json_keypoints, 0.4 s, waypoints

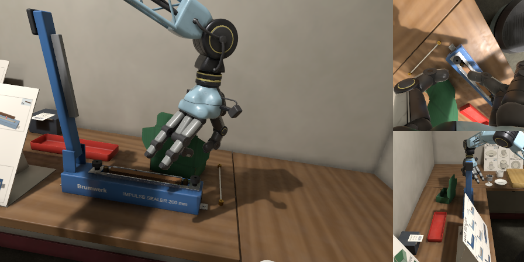R 742 -127 165, -1 0 -100, -92 39 1, 38, tips 0 -32 158, 30 125 157, 0 29 160, -30 125 157. Camera 201 -344 437, 87 36 -34, 43 -90 12
{"arm": {"points": [743.1, -127.9, 284.7, 768.9, -138.9, 164.5, 715.3, -116.1, 165.0], "thumb": [0.0, -32.2, 157.9], "index": [30.3, 124.7, 156.8], "middle": [0.0, 29.3, 160.0], "ring": [-30.3, 124.7, 156.8]}}

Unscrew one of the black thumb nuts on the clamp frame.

{"arm": {"points": [748.7, -138.6, 282.6, 766.8, -142.6, 162.2, 727.4, -129.6, 163.0], "thumb": [0.0, -21.9, 157.9], "index": [30.3, 124.3, 157.0], "middle": [0.0, 20.0, 160.0], "ring": [-30.3, 125.1, 156.7]}}
